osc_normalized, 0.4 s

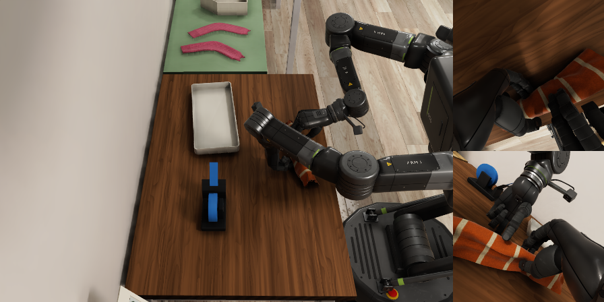R 499 -33 54, 46 10 -88, 86 18 47, 11, tips 14 31 126, 24 57 126, 7 57 126, -10 42 57, -22 41 52. L 504 24 41, -86 -19 -47, -46 -10 88, 46, tips 15 -15 124, 24 -79 126, 6 -74 125, -10 -40 65, -22 -40 56. Base. Camera 664 954 1078, 4 -68 -74, -100 -5 -1

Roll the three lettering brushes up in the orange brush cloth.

[0.000, 0.000, 0.000, 0.000, 0.000, 0.000, 1.00, 0.000, 0.000, 0.000, 0.000, 0.000, 0.000, 0.000, 0.000, 0.000, 0.000, 0.000, 0.000, 0.000, 0.000, 0.000, 0.000, 0.000, 0.006, 0.000, 0.000, 0.000, -0.07, 0.000, 0.000, 0.000, 0.000, 0.000, 0.000, -0.001, -0.023, 0.001, 0.000, 0.000, 0.000, -0.003, 0.000, 0.017, 0.000, 0.000, 0.000]
